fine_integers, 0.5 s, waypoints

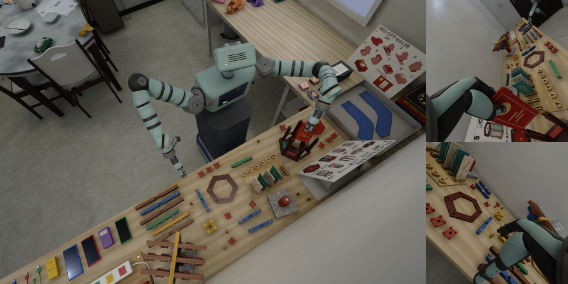R 315 -460 954, 0 0 -100, 100 0 0, 81, tips 13 -10 103, 18 89 104, 3 90 105. L 529 172 1116, 11 -7 -99, -48 87 -12, 0, tips 13 -34 103, 18 -44 105, 4 -43 105. Base. Camera 765 -464 2052, -40 19 -90, 51 86 -4
31478,-45970,95418,-22177,-22200,26,8060,1262,-1034,10330,1783,8898,10428,340,8962,10528,52867,17230,111578,-7676,29506,-1504,0,1273,-3378,10345,1769,-4358,10472,350,-4335,10542,0,0,0

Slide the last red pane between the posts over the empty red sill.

31490,-45990,95403,-22170,-22195,19,8060,1258,-1031,10331,1785,8896,10429,337,8960,10529,52519,16873,108838,-7034,29323,-957,19,1889,-7184,7643,1526,-1697,8743,471,-2547,9356,-11,10,-1
